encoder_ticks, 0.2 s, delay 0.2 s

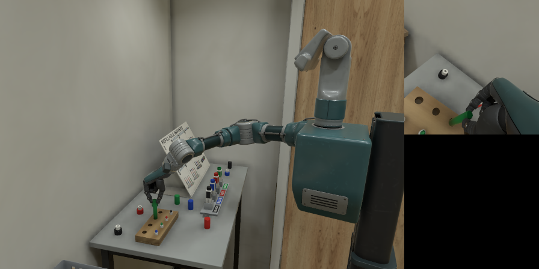R joints 81 23 -91 91 50 -66 62, 611 49 105, -1 0 -100, 97 25 -1, 2, tips 15 34 124, 17 58 126, 6 44 70, -10 40 61, -21 40 55. Torso joints 677. Base. Camera 1 799 617, 46 -85 -26, -88 -48 1
2971,2313,1015,3088,2614,1302,2754,2,15,34,124,17,58,126,6,44,70,-10,40,61,-21,40,55,677,0,0,2048

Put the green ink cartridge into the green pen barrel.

3016,2409,1050,3169,2679,1269,2707,0,17,49,119,19,43,121,6,44,65,-9,41,57,-21,40,52,679,0,0,2048
